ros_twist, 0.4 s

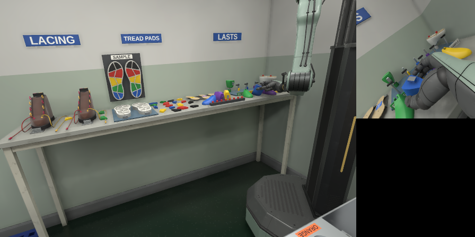R 250 -391 885, 96 -12 -24, -10 -99 9, 62, tips 20 15 148, 31 97 150, 8 96 150, -13 48 80. Base. Camera 292 1084 1111, 38 -87 -31, -92 -38 -7

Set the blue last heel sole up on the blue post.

twist: {linear: {x: -0.002, y: 0.001, z: 0.025}, angular: {x: 0.07, y: 0.79, z: -0.08}}
gripper: {position: 0.061}
thumb: {thumb_x: 0.000, thumb_y: 0.003, thumb_z: 0.000}
index: {index_x: 0.000, index_y: 0.000, index_z: 0.000}
middle: {middle_x: 0.000, middle_y: 0.000, middle_z: 0.000}
ring: {ring_x: 0.000, ring_y: 0.000, ring_z: 0.000}
cmd_vel: {linear: {x: 0.000, y: 0.000}, angular: {z: 0.000}}
